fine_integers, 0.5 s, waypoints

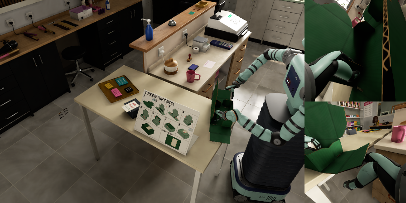R 385 -226 874, 6 78 -62, 100 -8 0, 54, tips 12 6 105, 17 72 105, 3 72 105. L 500 49 878, 31 -7 -95, -62 74 -26, 0, tips 11 -34 102, 16 -44 105, 4 -43 104. Base. Camera 728 1325 2113, 14 -74 -65, -99 -16 -2
38498,-22558,87450,-17574,-16312,-8530,5371,1232,594,10472,1747,7244,10498,296,7206,10516,49968,4929,87766,-10098,26801,-2608,0,1059,-3425,10201,1594,-4414,10474,356,-4289,10377,0,0,0

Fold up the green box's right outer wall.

39088,-18354,89140,-17022,-17583,-8768,5369,1235,581,10471,1833,7331,10592,300,7225,10518,50139,4793,86430,-10099,26996,-2406,0,1608,-5386,9313,1659,-2764,9651,388,-3756,10094,10,3,-2
